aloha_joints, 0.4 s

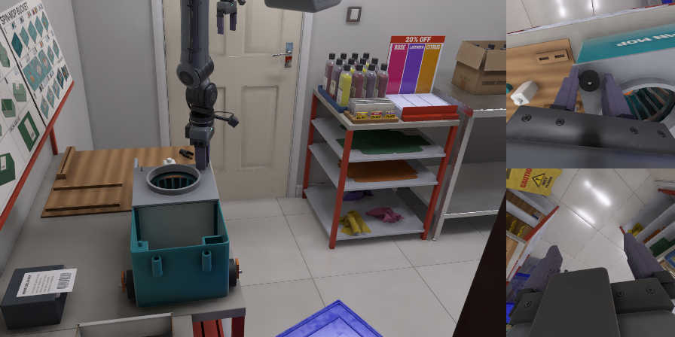R joints 102 49 -118 95 -70 6 136, 502 -329 389, 0 0 -100, 0 -100 0, 94. L joints 33 99 -113 118 -11 -20 111, 71 494 192, 0 0 -100, -35 94 0, 35. Torso joints 751. Base. Camera -586 1430 795, 41 -78 -48, -88 -48 4
[0.568, 1.725, -1.966, 2.053, -0.184, -0.344, 1.929, 0.37, 1.776, 0.857, -2.065, 1.667, -1.222, 0.102, 2.366, 1.00, 0.751, 0.000, 0.000, 0.000]

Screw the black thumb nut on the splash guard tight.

[0.577, 1.725, -1.973, 2.055, -0.187, -0.349, 2.446, 0.16, 1.776, 0.857, -2.065, 1.667, -1.222, 0.102, 2.366, 1.00, 0.751, 0.000, 0.000, 0.000]
